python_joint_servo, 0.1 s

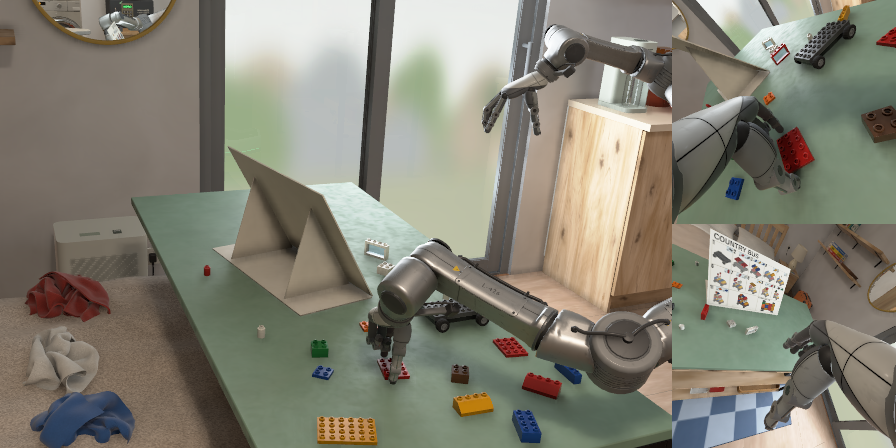R joints 66 108 -49 105 -80 68 -160, 495 -444 335, 0 0 -100, 100 0 0, 104, tips 9 -10 133, 25 112 135, 7 113 135, -11 113 131. L joints 52 36 -31 70 81 -78 -45, 731 218 17, 0 0 -100, -30 95 0, 50, tips 11 -5 134, 16 -97 135, 7 -47 80, -11 -43 71. Torso joints 641. Base. Camera 704 1485 749, 11 -93 -34, -99 -13 6
right.servo_j([1.154, 1.886, -0.852, 1.834, -1.400, 1.180, -2.784])
right.gripper.move(0.104)
right.move_thumb(0.009, -0.010, 0.133)
right.move_index(0.025, 0.112, 0.135)
right.move_middle(0.007, 0.113, 0.135)
right.move_ring(-0.011, 0.113, 0.131)
left.servo_j([0.916, 0.627, -0.536, 1.221, 1.411, -1.359, -0.794])
left.gripper.move(0.050)
left.move_thumb(0.011, -0.005, 0.134)
left.move_index(0.016, -0.097, 0.135)
left.move_middle(0.007, -0.047, 0.080)
left.move_ring(-0.011, -0.043, 0.071)
torso.move(0.641)
base.move(0.000, 0.000, 0.000)

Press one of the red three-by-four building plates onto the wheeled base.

right.servo_j([1.155, 1.881, -0.852, 1.832, -1.403, 1.182, -2.783])
left.servo_j([0.909, 0.619, -0.539, 1.207, 1.407, -1.348, -0.809])
left.move_thumb(0.011, -0.006, 0.134)
